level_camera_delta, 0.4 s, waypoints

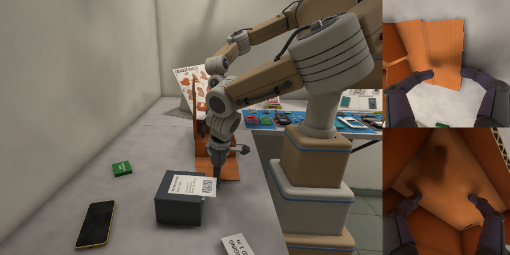R 85 395 838, -9 99 -10, 67 -1 -74, 89, tips 0 -55 145, 0 51 146. L 69 396 585, -3 92 40, -5 40 -92, 46, tips 0 33 132, 0 -30 130. Base. Camera 412, 0 38 93, 100 1 0

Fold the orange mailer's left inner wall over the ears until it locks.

R503508499500500500484t500505501i500499501 L500491506502500500480t500490497i500500500 B500500500
